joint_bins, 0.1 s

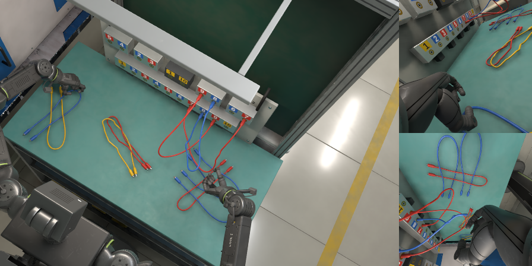R joints 100 84 -91 105 -47 63 -24, 502 -296 283, 65 76 -7, -32 20 -93, 14, tips 14 21 91, 14 58 92, 6 36 63, -8 34 56, -18 34 49. L joints 90 60 -112 66 141 -52 -56, 565 364 61, -13 -17 -98, -73 69 -2, 14, tips 14 -21 90, 14 -58 91, 6 -37 62, -8 -34 55, -18 -33 50. Torso joints 656. Base. Camera 16 -312 1710, 38 8 -92, 49 -86 13

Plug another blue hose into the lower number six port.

126 126 128 137 135 125 153 44 128 128 128 128 128 128 128 128 128 128 128 128 128 128 128 124 124 130 120 130 126 124 44 128 128 128 128 128 128 128 128 128 128 128 128 128 128 128 128 128 128 128
